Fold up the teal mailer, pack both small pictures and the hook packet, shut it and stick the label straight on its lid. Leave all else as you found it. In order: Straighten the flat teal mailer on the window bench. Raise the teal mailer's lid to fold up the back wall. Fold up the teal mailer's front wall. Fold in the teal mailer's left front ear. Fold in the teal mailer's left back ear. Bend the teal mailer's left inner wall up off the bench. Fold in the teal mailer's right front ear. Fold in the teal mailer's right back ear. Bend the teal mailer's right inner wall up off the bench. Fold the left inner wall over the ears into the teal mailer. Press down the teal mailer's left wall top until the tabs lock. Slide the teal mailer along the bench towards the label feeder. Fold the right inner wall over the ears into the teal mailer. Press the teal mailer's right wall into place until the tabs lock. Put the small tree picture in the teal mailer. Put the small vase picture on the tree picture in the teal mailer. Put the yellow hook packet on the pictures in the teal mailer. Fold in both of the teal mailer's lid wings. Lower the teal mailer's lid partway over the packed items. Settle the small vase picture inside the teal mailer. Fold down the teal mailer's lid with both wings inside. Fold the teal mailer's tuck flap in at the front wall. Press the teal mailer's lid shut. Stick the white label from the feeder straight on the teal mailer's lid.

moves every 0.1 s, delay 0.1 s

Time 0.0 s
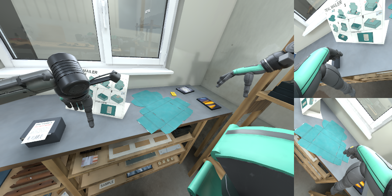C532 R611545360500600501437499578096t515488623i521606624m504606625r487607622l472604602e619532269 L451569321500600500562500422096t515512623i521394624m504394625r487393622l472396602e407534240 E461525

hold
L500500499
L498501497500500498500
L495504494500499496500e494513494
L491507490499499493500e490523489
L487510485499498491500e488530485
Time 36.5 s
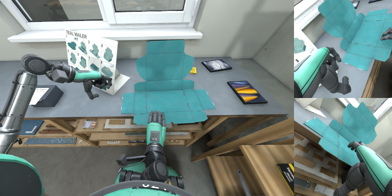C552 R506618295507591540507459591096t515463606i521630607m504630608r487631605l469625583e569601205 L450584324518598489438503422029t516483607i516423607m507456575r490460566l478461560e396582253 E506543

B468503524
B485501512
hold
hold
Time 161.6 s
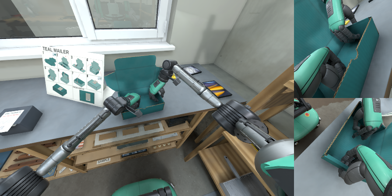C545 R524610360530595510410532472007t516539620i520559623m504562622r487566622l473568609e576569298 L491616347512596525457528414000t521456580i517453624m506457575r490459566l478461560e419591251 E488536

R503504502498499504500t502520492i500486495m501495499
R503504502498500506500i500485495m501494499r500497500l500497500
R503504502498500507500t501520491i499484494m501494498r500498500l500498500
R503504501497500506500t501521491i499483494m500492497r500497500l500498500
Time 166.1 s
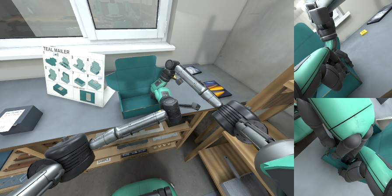C545 R524610361523597508408524470006t514537623i521558624m504558624r487558621l472557609e576569299 L527599346498591542505542410000t521456580i517451625m506457575r490459566l478461560e450581272 E488536

Rm500502500r500502500 L499514502
hold
Rm500499500r500501500 Li500504499
Rm500499500 Li501505499
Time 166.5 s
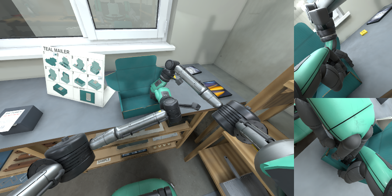C545 R524610361523597508408524470011t514534624i521560624m504560624r487560621l472560609e576569299 L527599346499591542505542410000t521456580i517449625m506457575r490459566l478461560e450581272 E488536

Rt501501499 Li501505499
hold
Li501505498
hold
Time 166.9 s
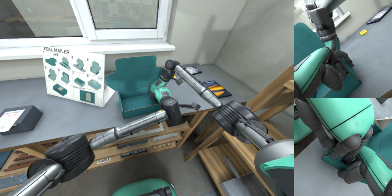C545 R524610361523597508408524470010t515534623i521560624m504560624r487560621l472560609e576569298 L527599346499591542505542410000t521456580i517451625m506457575r490459566l478461560e450581272 E488536

hold
R500501503 Li501506498
R500502503 Li500504499
Li501505498
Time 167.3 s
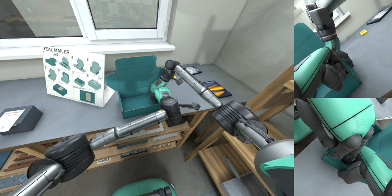C545 R524610361523597508408524470010t515535623i521560624m504560624r487560621l472560609e576569299 L527599346499591542505542410000t521456580i517451625m506457575r490459566l478461560e450581272 E488536

hold
hold
L499507502i501504498e499498502
Rt499498500i500503500m500503500r500503500l500503500 L499502502e498493505
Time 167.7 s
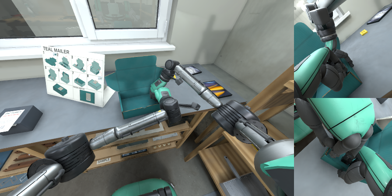C545 R524610361523597508408524470010t515535623i521560624m504560624r487560621l472560609e576569298 L527599346498591542505542410000t521456580i517453624m506457575r490459566l478461560e450581272 E488536

Rt500489501i500509501m500510501r500510500l499512500 L499496502e498491507
Rt500488501i500510501m500510501r500510500l499513500 L498489500i500504499e496488508
Rt500491501m500508501r500508500l501509500 L491478491499501500500i500503499e483482513
L481470483499503500500i500499500e470479513
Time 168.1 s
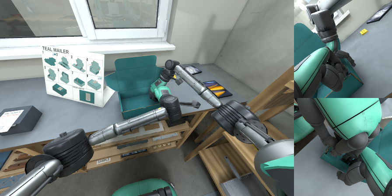C546 R524611361523597508408524470026t515527624i521567625m504568624r487569621l471570610e576569298 L526598346498591540505541409000t521457580i518457623m506457575r490459566l478461560e448577273 E488536

Ri500502500 L467473481497506500500i499497501e457486505
L458479485496508500500i500498501e450493495
R500500500 L453484487495510500500i499496502e448501486
L455487488495510500500i500498501e452502482
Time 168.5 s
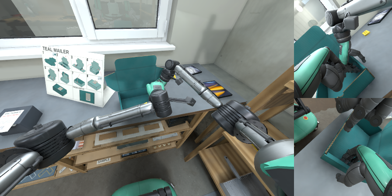C546 R524611361523597508408524470034t515523624i521571625m504571625r487572621l472574610e576569298 L515587340501592538499538408000t521456580i518455624m506457575r490459566l478461560e433571276 E488536

L471492492497507501500i500498501
L489496497
hold
hold
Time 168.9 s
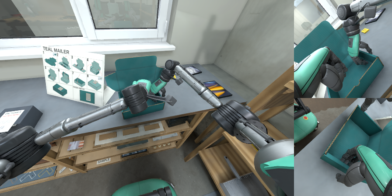C545 R524611361523597508408524470034t515523624i521571625m504571625r487572621l472574610e576569298 L503584336504594534489534407000t521456580i518453624m506457575r490459566l478461560e420572271 E488536

hold
hold
R499499499
R499499498 L500500500
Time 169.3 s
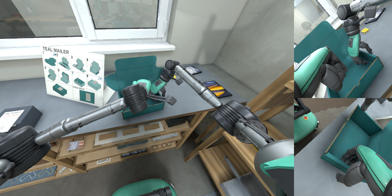C546 R524611361523597508408524470034t515523624i521571625m504571625r487572621l472574610e576569298 L503584336503594534489534407000t521456580i518453624m506457575r490459566l478461560e420572271 E488536

hold
hold
hold
R502476500498502506500 L485501497498503500500
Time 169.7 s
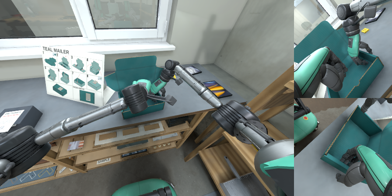C546 R523611360523597508408524470034t515523624i521571625m504571625r487572621l472574610e576569298 L503584336503594534489534407000t521456580i518453624m506457575r490459566l478461560e420572271 E488536

R506454502496505511500 L470502493497506501500
R516448505497509513500 L460501491496508501500
R527460507497513511500 L461501491496509501500
R541476511498514508500e526492493 L462502492496508501500
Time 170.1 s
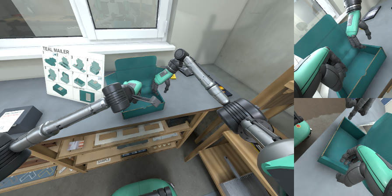C545 R527595362510599503403510478034t515523624i521571625m504571625r487572621l472574610e580566298 L491585334505595530481530407000t521456580i518453624m506457575r490459566l478461560e410571266 E488536

R551489516499514506500 L463503492496508502500e464486475
R556496518499514504500 L462502492495508502500
R552497518499515503500 L461500492495508502500
R540498517500517502500 L461502492496508501500
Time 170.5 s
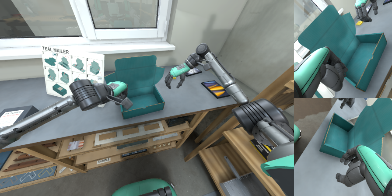C546 R547590368501600500400501497034t515523624i521571625m504571625r487572621l472574610e589563295 L476586330505597523469524408000t521456580i518453624m506457575r490459566l478461560e395566255 E488536

R527499517501519501500 L462502492496508501500
R517499516501520501500 L462502492496508502500
R512500515501520500500 L462502492496508502500
R509500514501520500500 L462502492495508502500
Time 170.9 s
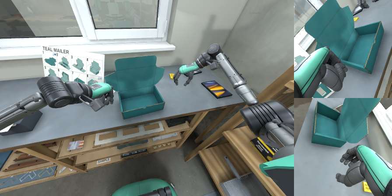C546 R558589375499600500403499524034t515523624i521571625m504571625r487572621l472574610e594562293 L460587326505598517458518411000t521456580i518453624m506457575r490459566l478461560e384559243 E488536

R507500514501520500500 L462502492495508501500
R507500514501521501500 L462502492496508501500
R508500514501521501500 L462502491496508502500
R508500514501520500500 L463502491496508502500
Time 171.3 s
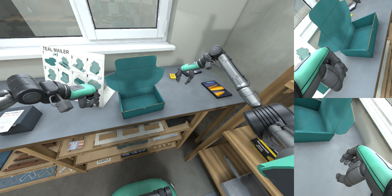C546 R561589380498600501414498551034t515523624i521571625m504571625r487572621l472574610e596563291 L445588323505599511448512415000t521456580i518453624m506457575r490459566l478461560e378552232 E488536

R508500514501520500500 L465502492496508502500
R507501514501520501500 L477501495497505501500
R507500514501520501500 L491500498
R507500514501520500500
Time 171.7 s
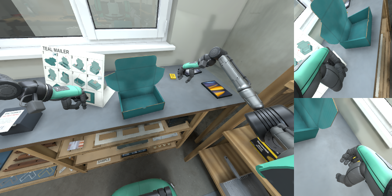C546 R564589386497600503432496573034t515523624i521571625m504571625r487572621l472574610e597564290 L433588320504600506441507420000t521456580i518453624m506457575r490459566l478461560e376548225 E488536

R508500514500520500500
R508500514501520500500
R507500513501519501500
R504500508501513500500
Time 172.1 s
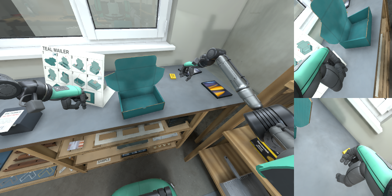C546 R567589392498600504456495590034t515523624i521571625m504571625r487572621l472574610e596564290 L433588320504600506441507420000t521456580i518453624m506457575r490459566l478461560e376548225 E488536

hold
hold
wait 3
Rt500493502i500509501m500504501
Rt499474501i501529497m499520500r500511501l499505499
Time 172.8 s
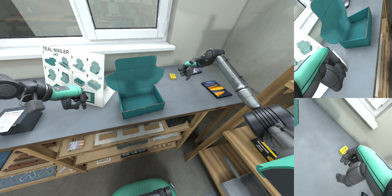C546 R568589394498600505463495593034t515523624i521571625m504571625r487572621l472574610e596564290 L433588320504600506441507420000t521456580i518453624m506457575r490459566l478461560e376548225 E488536

Rt499458494i500546488m499540494r500526499l498519497
Rt500455485i500543484m500546487r500544491l496534489
Rt499466483m500537485r500542486l497542478
Rt500482487i500515491r500528488l499528482
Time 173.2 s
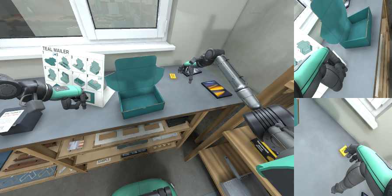C546 R568589394498600505463495593096t514483621i521615616m503609620r487599620l470593606e596564290 L433588320504600506441507420000t521456580i518453624m506457575r490459566l478461560e376548225 E488536

Rt501493493m500510493l502512489
Rt502497496r500508494l501507492
Ri500501499l500505494 Li499499500
Rl499503496 Lt500500508i499491503m500500504r500501501
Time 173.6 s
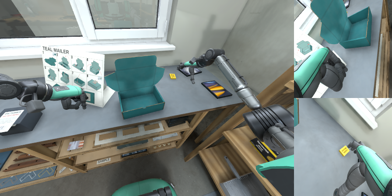C546 R568589394498600505463495593096t515464607i521630607m504630608r487627608l470621587e596564290 L433588320504600506441507420000t521456580i518453624m506457575r490459566l478461560e376548225 E488536

Rl500501499 Lt498508529i498476505m499497520r500502513l500502505
Lt495532543i499454503m498476542r499492537l500500526
Lt495551534i503453499m498445544r497456553l497475546
Lt496545515i504466496m499448528r498439541l493440537
